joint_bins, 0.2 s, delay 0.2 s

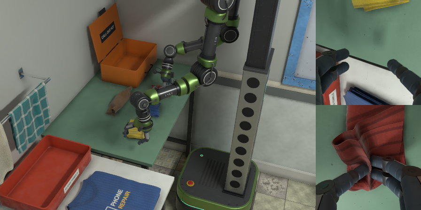R joints -23 -5 81 40 -65 99, 382 -21 20, 0 -1 -100, 1 -100 1, 0, tips 0 -8 142, 12 10 145, -12 9 145. L joints 50 0 90 -10 -98 -50, 364 511 92, 46 0 -89, -89 0 -46, 59, tips 0 38 145, 12 -37 147, -12 -38 147. Torso joints 799. Base. Camera -241 1843 1401, 27 -75 -60, -94 -35 1

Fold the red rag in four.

128 127 134 127 125 131 0 128 128 128 128 128 128 128 127 128 128 128 128 128 128 128 120 128 128 128 128 128 128 128 128 128 128 128 128 128
